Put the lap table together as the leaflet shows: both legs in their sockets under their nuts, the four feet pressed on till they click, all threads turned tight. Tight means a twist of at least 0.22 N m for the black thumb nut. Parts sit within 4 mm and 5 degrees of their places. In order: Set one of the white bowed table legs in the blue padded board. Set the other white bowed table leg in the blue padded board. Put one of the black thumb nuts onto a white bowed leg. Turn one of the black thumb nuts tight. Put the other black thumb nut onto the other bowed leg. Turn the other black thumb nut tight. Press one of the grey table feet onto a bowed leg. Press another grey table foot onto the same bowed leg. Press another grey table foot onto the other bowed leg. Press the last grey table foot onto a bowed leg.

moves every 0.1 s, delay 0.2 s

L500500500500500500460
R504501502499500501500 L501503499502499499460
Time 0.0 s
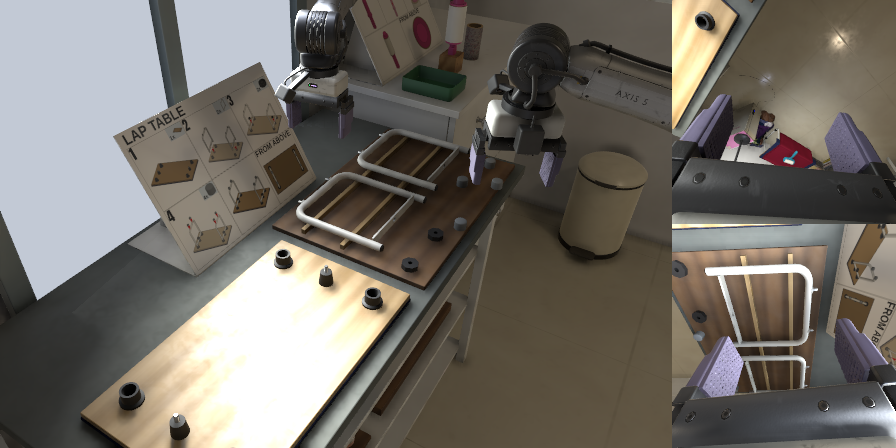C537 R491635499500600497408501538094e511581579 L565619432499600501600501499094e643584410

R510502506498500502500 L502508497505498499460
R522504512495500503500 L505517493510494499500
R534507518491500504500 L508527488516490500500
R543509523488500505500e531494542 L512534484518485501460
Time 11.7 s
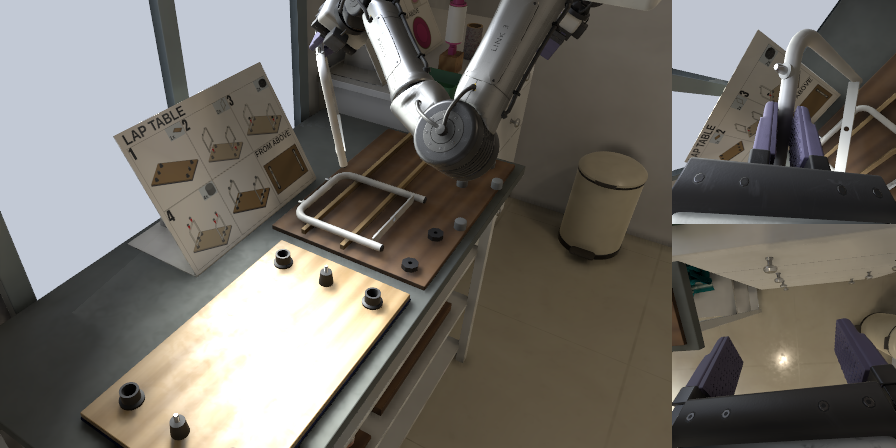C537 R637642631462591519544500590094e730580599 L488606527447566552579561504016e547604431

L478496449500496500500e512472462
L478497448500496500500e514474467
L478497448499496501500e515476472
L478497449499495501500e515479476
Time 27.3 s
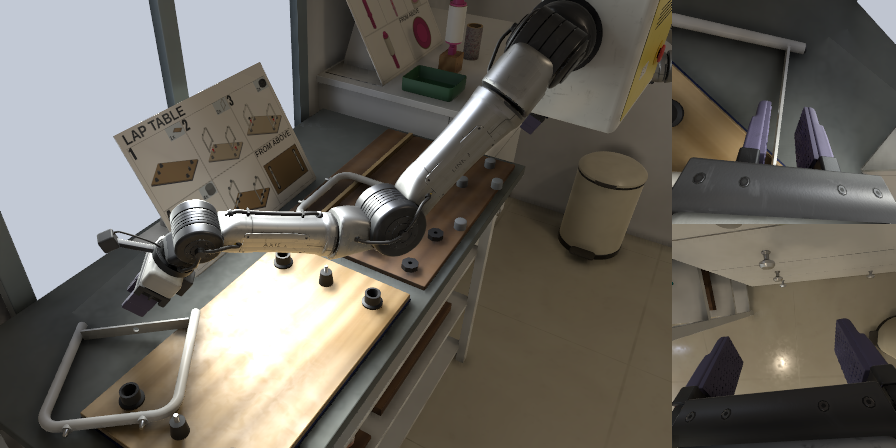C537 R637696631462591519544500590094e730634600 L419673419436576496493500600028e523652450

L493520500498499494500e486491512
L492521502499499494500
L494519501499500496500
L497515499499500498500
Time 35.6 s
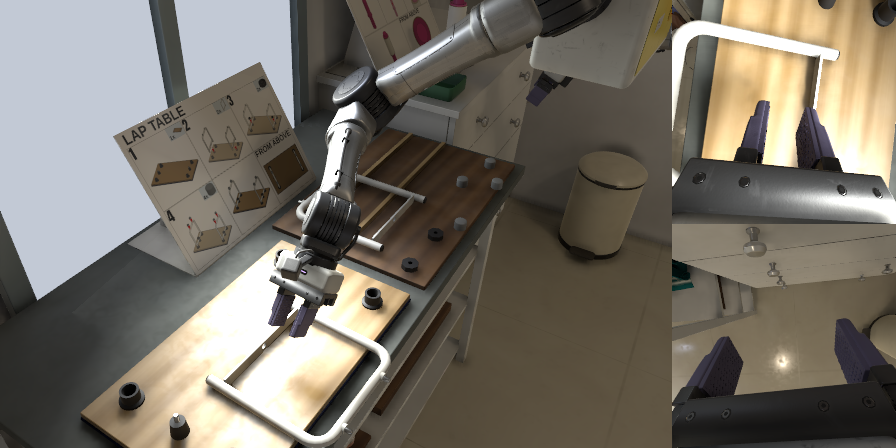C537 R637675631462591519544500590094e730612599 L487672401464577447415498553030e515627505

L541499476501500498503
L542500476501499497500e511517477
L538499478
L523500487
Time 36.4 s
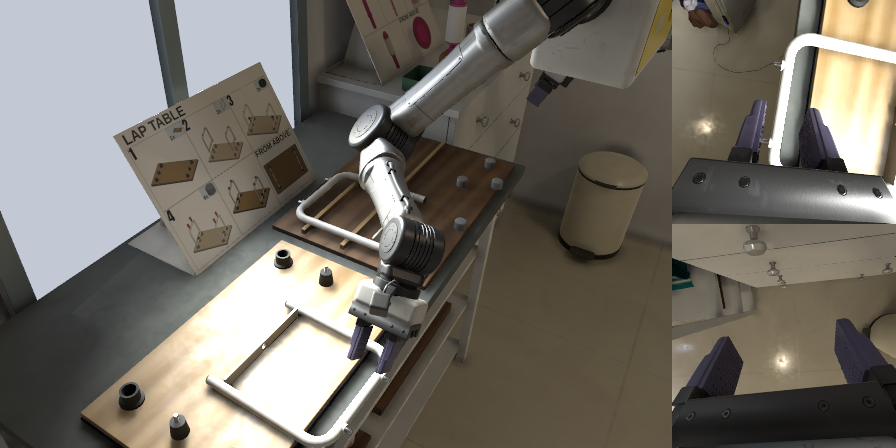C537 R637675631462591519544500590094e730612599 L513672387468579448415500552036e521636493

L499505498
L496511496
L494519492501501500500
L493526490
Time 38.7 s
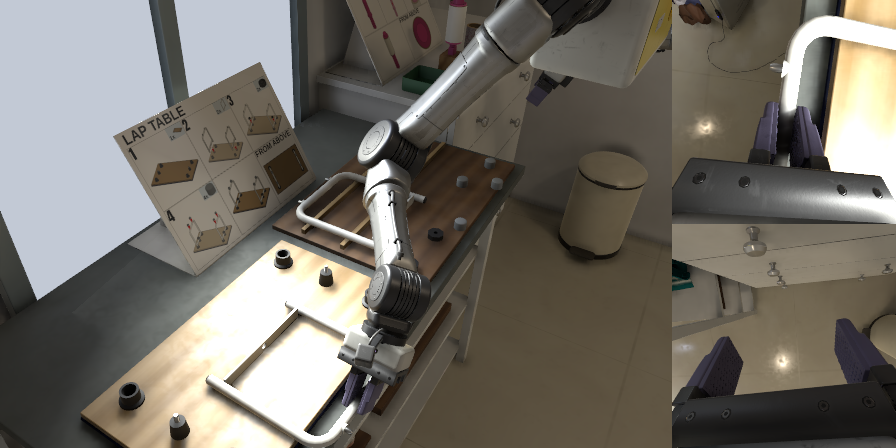C537 R637675631462591519544500590094e730612599 L510690382468580449416500554016e526640486

L496474502
L494464503e487489505
L492457504e485486506
L490455506e483483506
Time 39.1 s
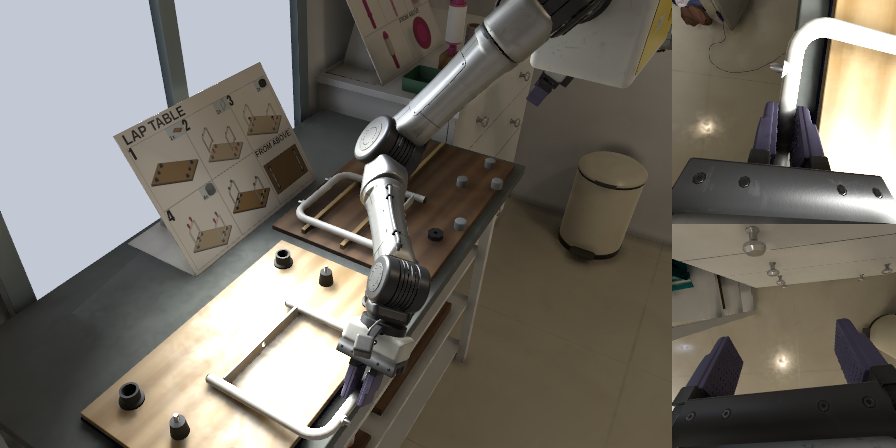C537 R637675631462591519544500590094e730612599 L509682383468580449416501554016e522637488

L487453508e481480507
L484452509499500499500e481478509
L481454511497499495500e483479514
L479458513494499491500
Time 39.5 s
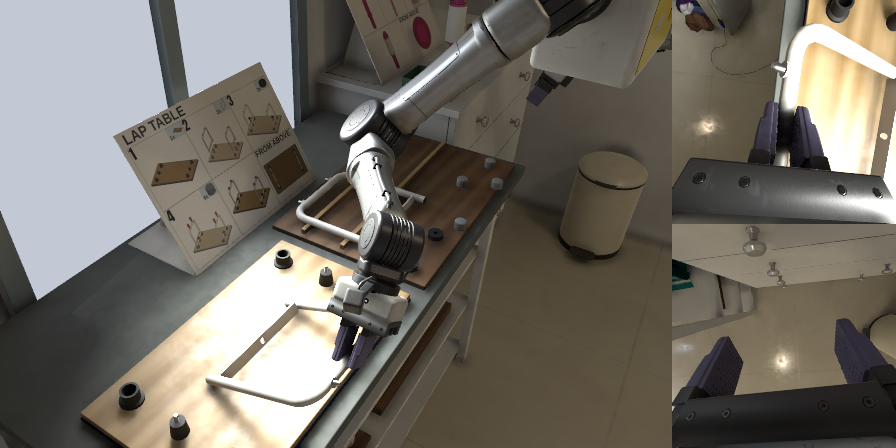C537 R637675631462591519544500590094e730612599 L504663386469580449416501554016e514629491

L479463514490500486500
L480464513487501482500
L483463510486501481500e500493517
L489463506486502482500
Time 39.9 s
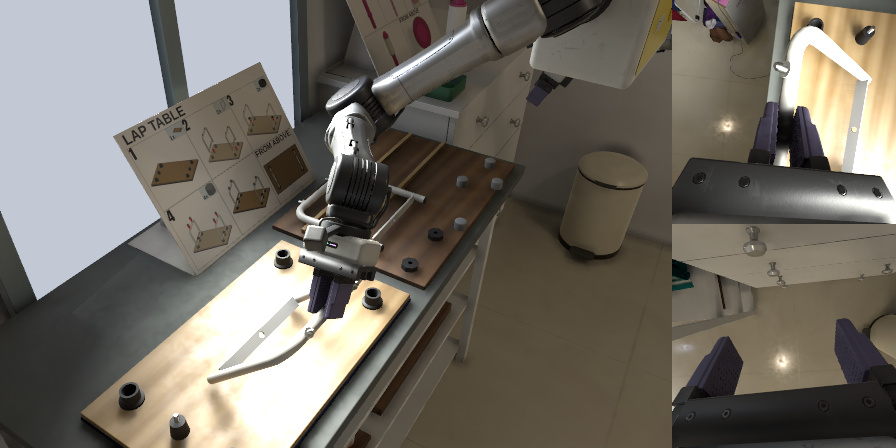C537 R637675631462591519544500590094e730613599 L496645391483579441418522552016e510622500

L501473498488507486500
L514487489491512490500
L528503479494518495500
L537513473496522498500e529540472
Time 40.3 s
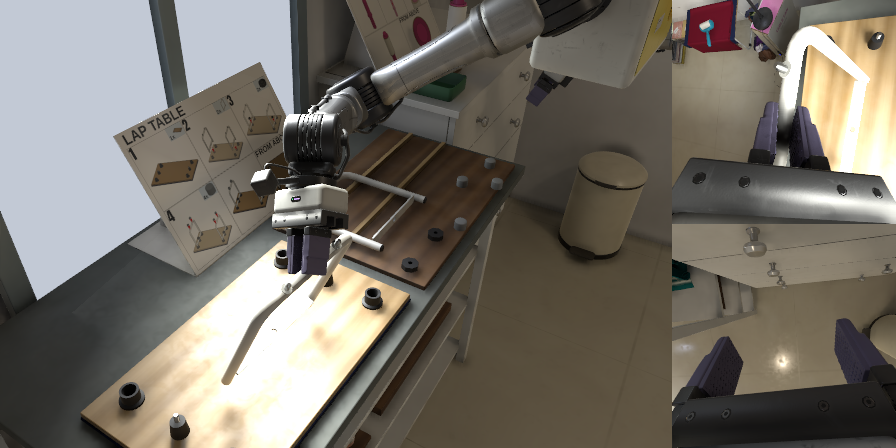C537 R637675631462591519544500590094e730612599 L493632392497569428431551551016e512624502

L541517472497524500500e539545464
L541517472497524501500e544543459
L541517472497524501500e548538457
L541517472497525500500e551533455
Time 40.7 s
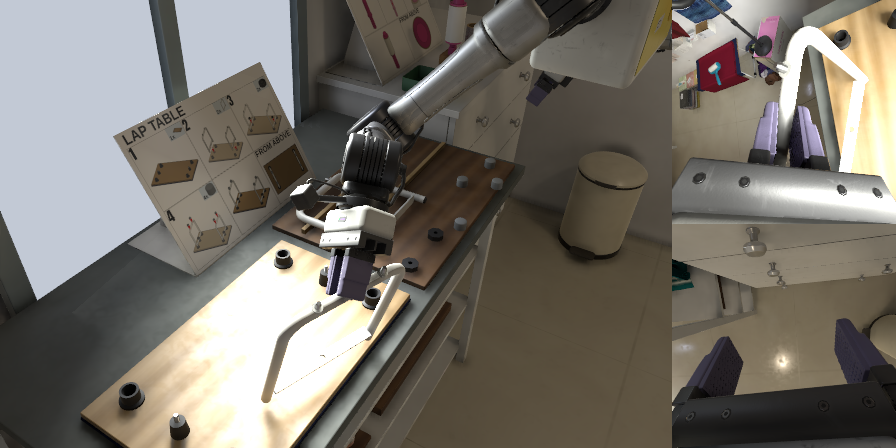C537 R637675631462591519544500590094e730612599 L509638382475565428452556567016e528642488

L541518473498525500500e553527455
L541519474498525500500e554521455
L540518474498524501500e553514456
L535514473499522501500
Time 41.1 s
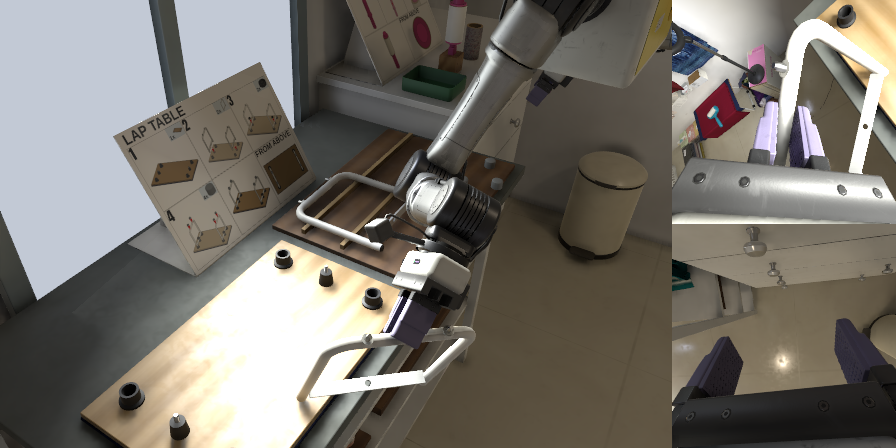C537 R637675631462591519544500590094e730612599 L526645371449561440478559578016e551654470

L521503471499518501500
L504491469498514501500
L485479467498509502500
L474471466499506502500
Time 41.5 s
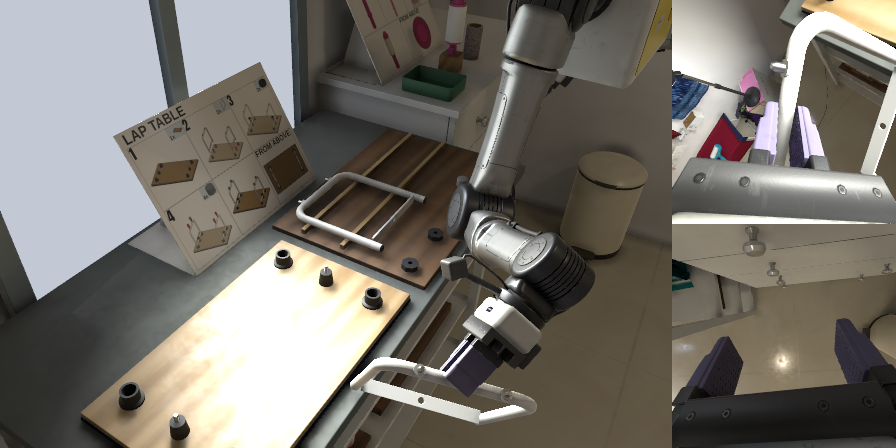C537 R637675631462591519544500590094e730612599 L539649359432559456501561579016e567654452

L470468466499504502500
L470468466499504502500
L468470470499504501500
L469474476499504501500
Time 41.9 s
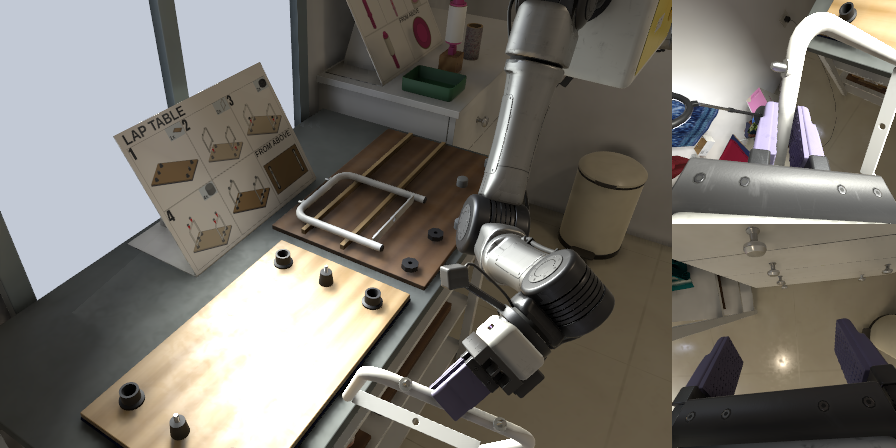C537 R637675631462591519544500590094e730612599 L528637344426556462507563577016e563645434

L480484487
hold
L500500501
hold
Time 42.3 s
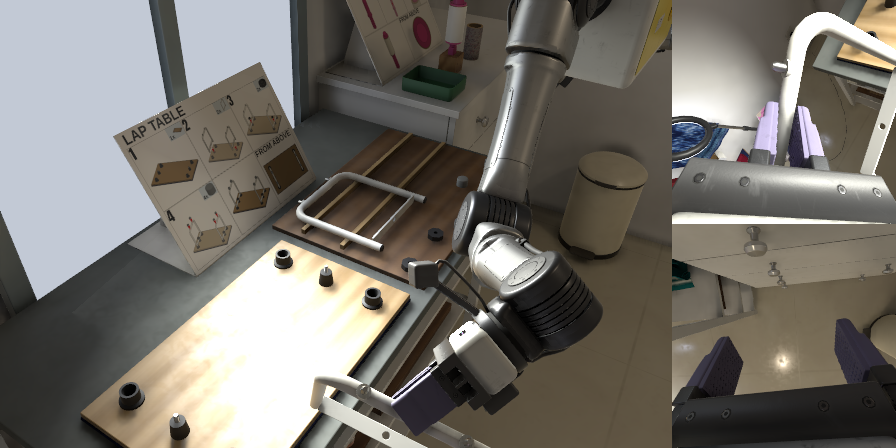C537 R637675631462591518544500590094e730612599 L518628335424554465510564576016e560638426

L497498500499500500500
L486494506494501500500
L474492513488501499500
L468490516485501499500
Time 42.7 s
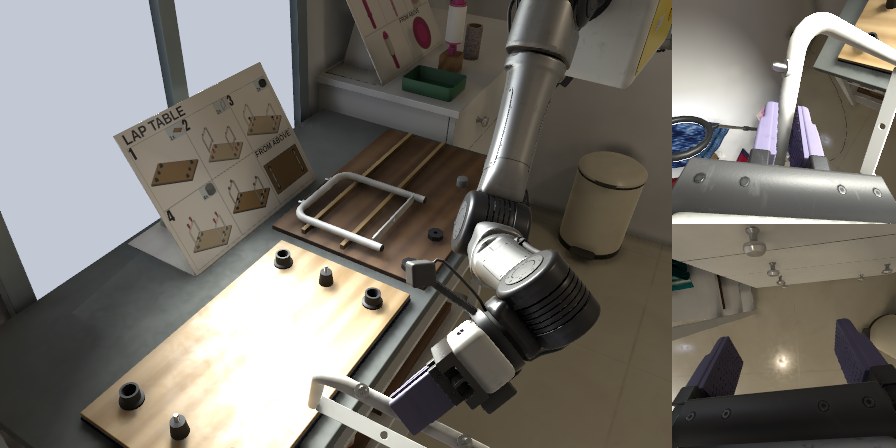C537 R637675631462591519544500590094e730612599 L518628336424554463511565575016e559639427

L467489516485501499500
L467489516485501499500
L467489516485501499500
L466491517487501499500
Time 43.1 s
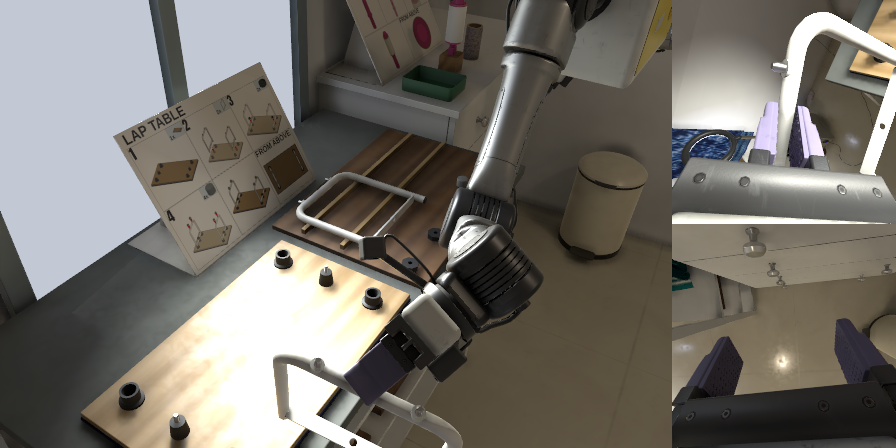C537 R637675631462591519544500590094e730612599 L504624342425547453514580559016e554642434

L465492518489502499500
L464494519491502499500
L463495519493502500500
L461498520496503500500
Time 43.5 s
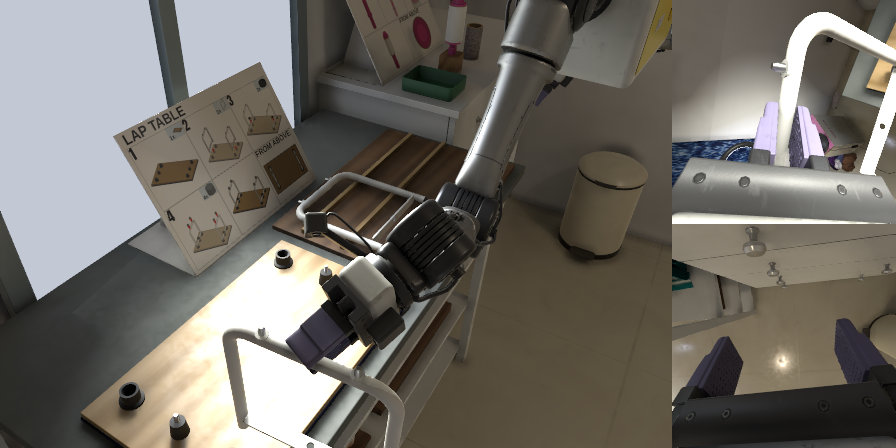C537 R637675631462591519544500590094e730612599 L489621349425539447517589542016e549643440

L459500522498504500500
L458500522499504500500
L459501522500504500500e485495507
L459501522500504500500
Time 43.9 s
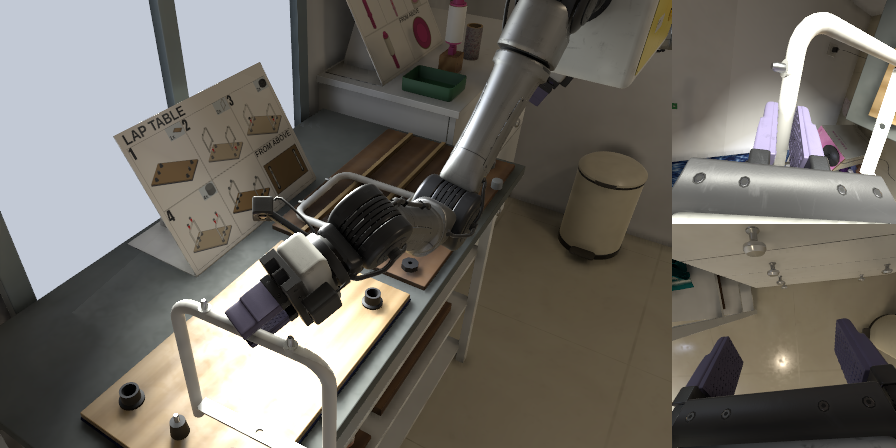C537 R637675631462591519544500590094e730612599 L471620357423537448519591536016e542642444

L460501522500504500500
L464503520500503500500
L470505517
L477508513500501500500
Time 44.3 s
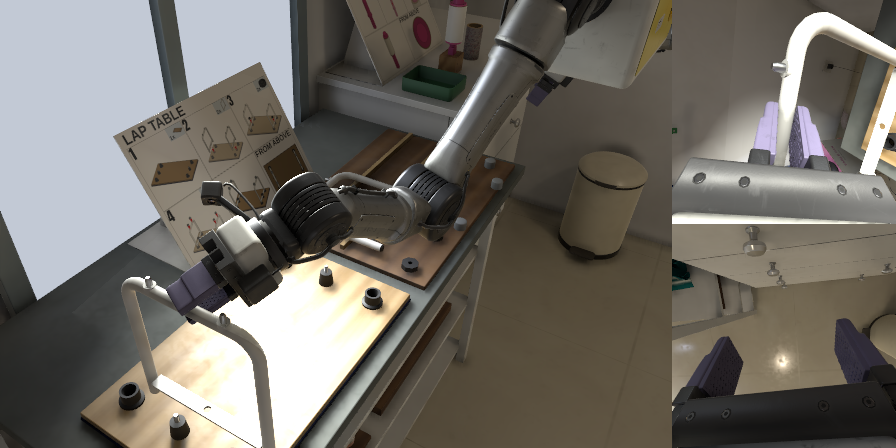C537 R637675631462591519544500590094e730612599 L453621366420537452521591535016e534639447

L483509509
L491506505
L497501502
hold
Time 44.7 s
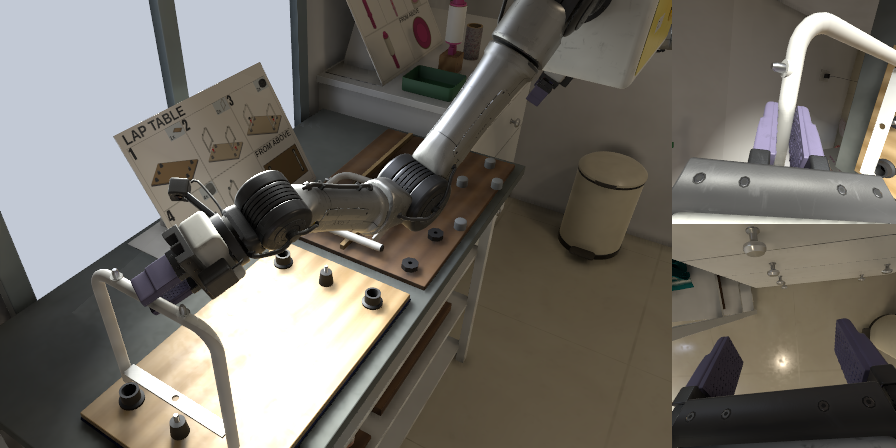C537 R637675631462591519544500590094e730612599 L444625371420537453521591535016e531637450

hold
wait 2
L500502499
L500504499499500500500
L500505499
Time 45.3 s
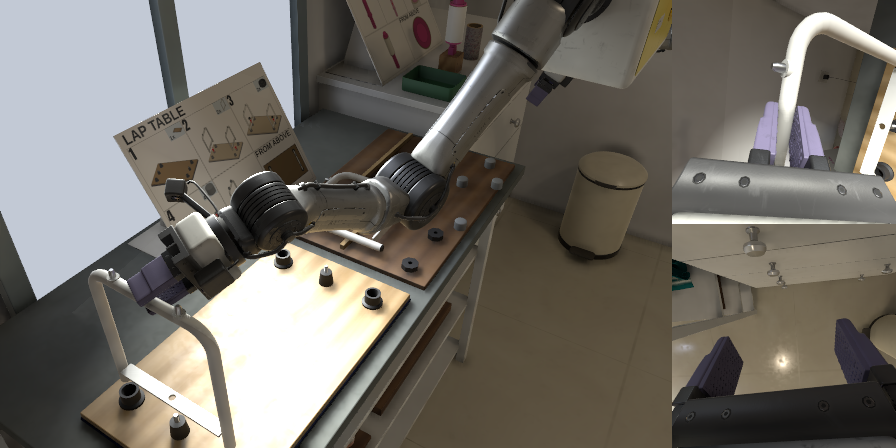C537 R637675631462591519544500590094e730612599 L444625371420537453522591535016e531637450

L500505499
L500505499
L500505499
L500505500
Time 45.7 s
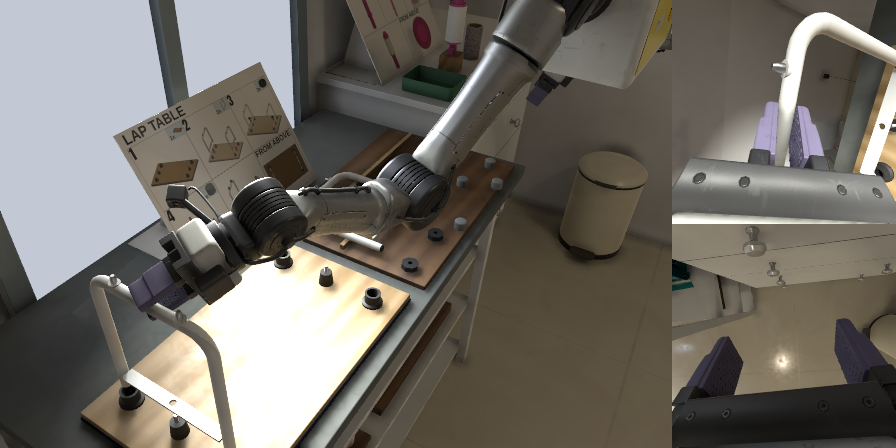C537 R637675631462591519544500590094e730612599 L444627370420537453522591534016e532638450

L500505500
L500505500
L500505499
L500505499
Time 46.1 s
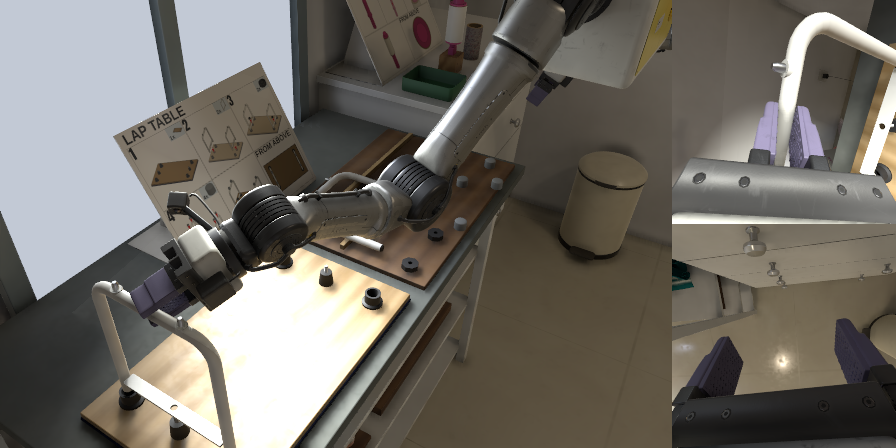C537 R637675631462591519544500590094e730612599 L444630370420537453522591534016e532639450

L500505500
L500505500
L500505500
L500505500
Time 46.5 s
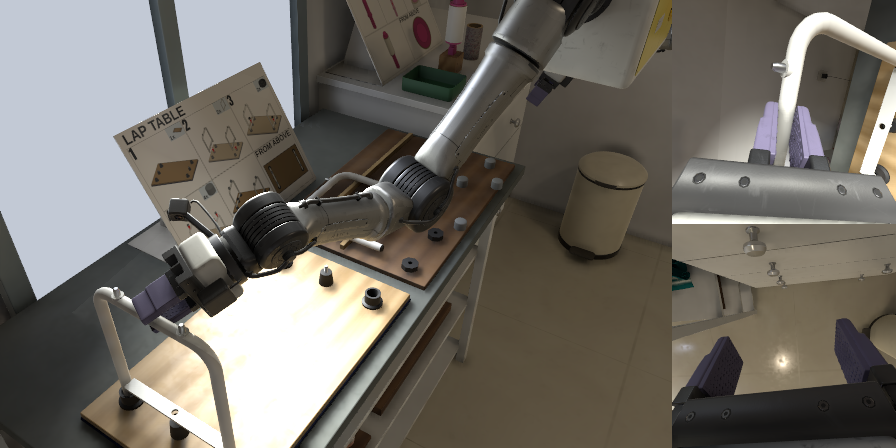C537 R637675631462591519544500590094e730612599 L444632370420537453522591535016e533639451

L500505500
L500505500
L500505500
L500505499
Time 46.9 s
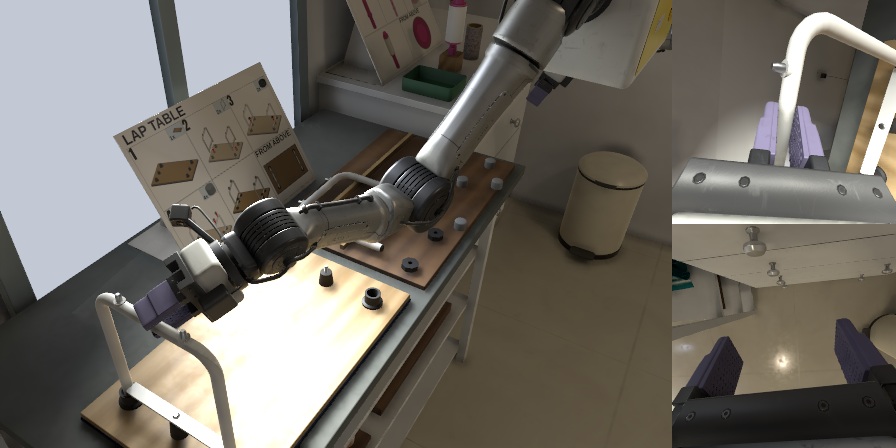C537 R637675631462591519544500590094e730612599 L444635370420537453522591534016e534640451

L500504499
L500502500499500500500
hold
hold
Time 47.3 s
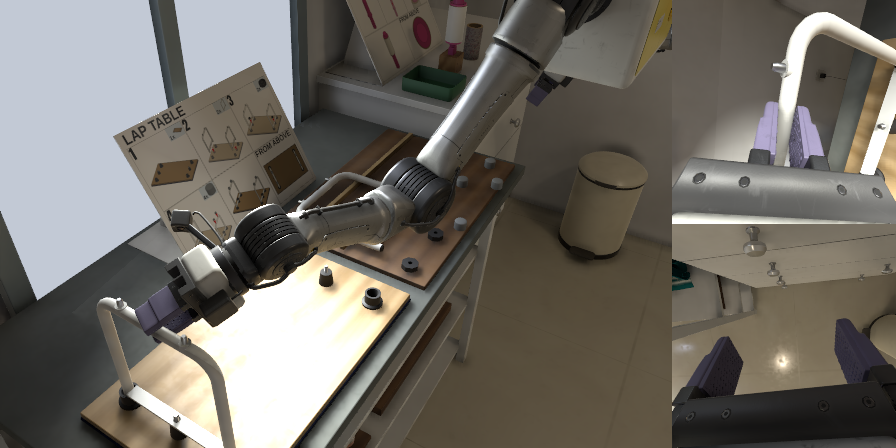C537 R637675631462591519544500590094e730612599 L444636370420536453521591534016e534640451

hold
L499502500500500500527
hold
hold
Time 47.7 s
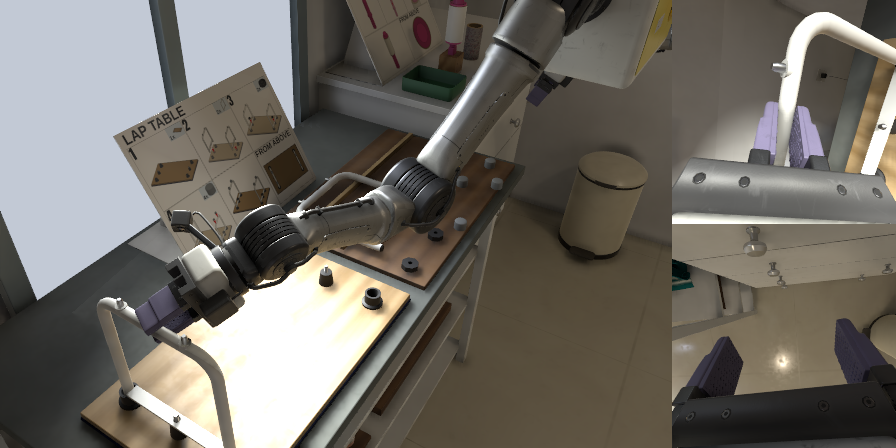C537 R637675631462591519544500590094e730612599 L444636370420536452521592534016e534640451

hold
hold
hold
hold
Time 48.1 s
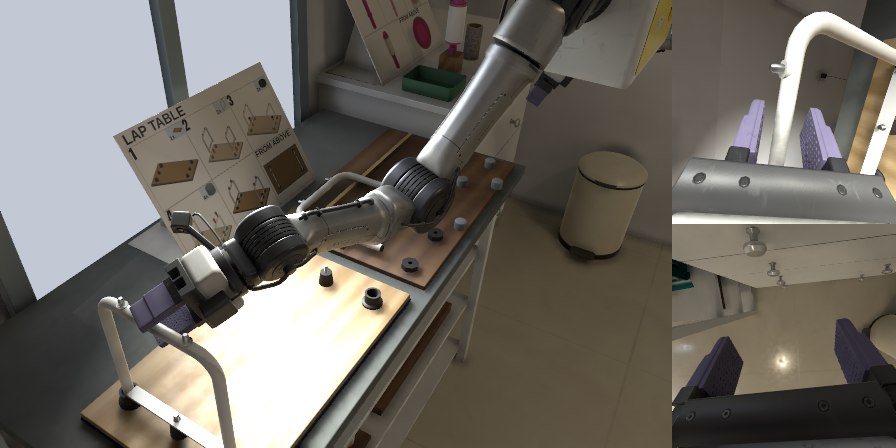C537 R637675631462591519544500590094e730612599 L444637370420536453521592534043e534640451

hold
hold
L505498502500500500494
L510496505
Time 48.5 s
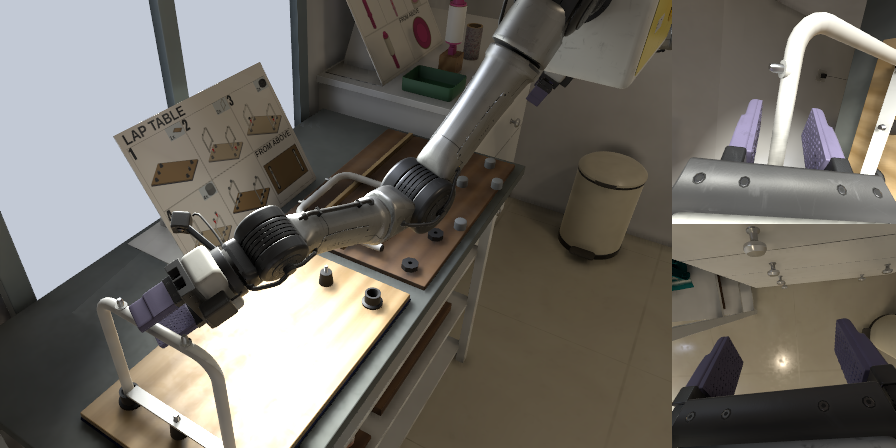C537 R637675631462591519544500590094e730612599 L444637370420536453521592534043e534640451

L518494510e513511507
L525492514
L530491516
L530491516
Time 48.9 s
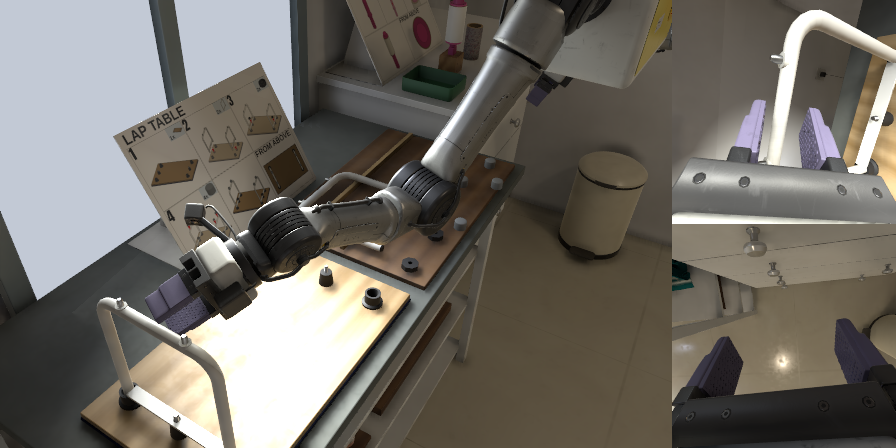C537 R637675631462591519544500590094e730612599 L451634374420536452521592534037e539645454

L526491515
L522493512
L513496507
hold
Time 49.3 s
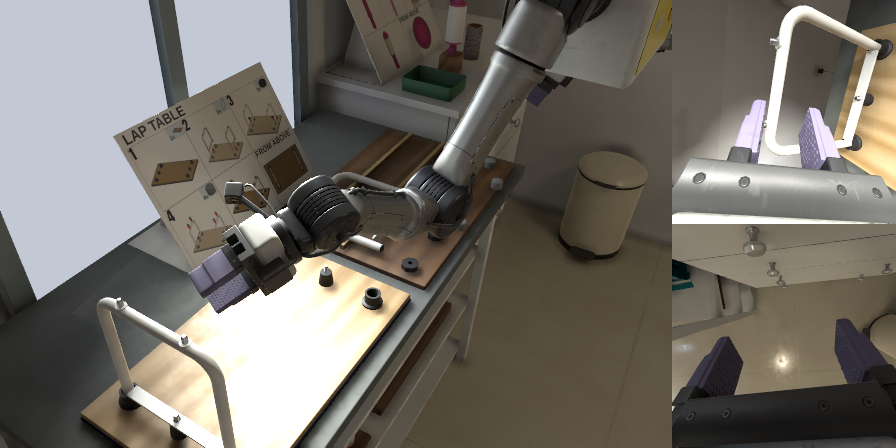C537 R637675631462591519544500590094e730612599 L462631381420536452521592534037e545650460

hold
hold
hold
R500496500e500496500 L500496500e501496499
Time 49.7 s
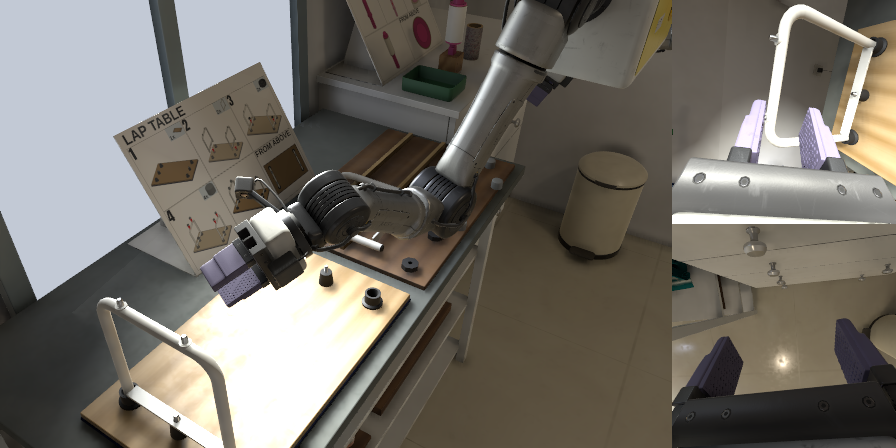C537 R637675631462591519544500590094e730612599 L463630382420536453521592534037e546650461

R500490500e500490500 L500490500e501490499
R500483500e500483500 L500483500e500483499
R500478500e501479500 L500478500e499479499
R500474500e501477501 L500474500e498477499
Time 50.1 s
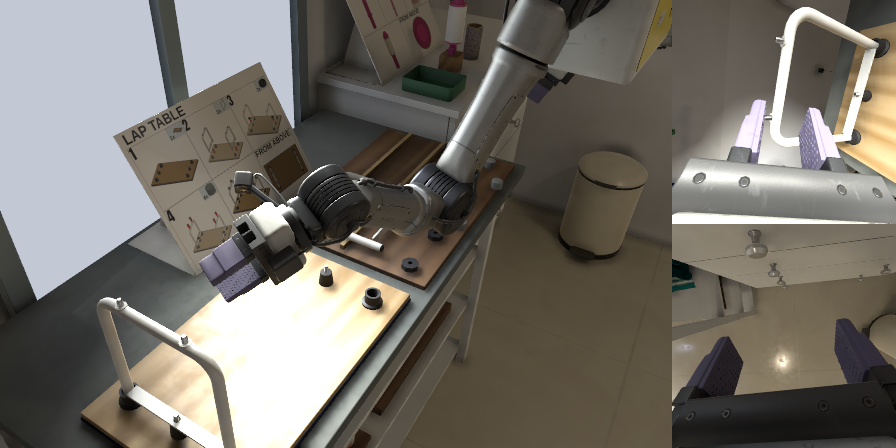C537 R637671631462591519544500590094e730608599 L463626382420536453521592534037e546646461

R500475500e501477501 L500475500e498478499
R500478500e500479500 L500478500e499479500
R500480501e500480500 L500480500e500479500
R500480501e500480500 L500480500e500479500
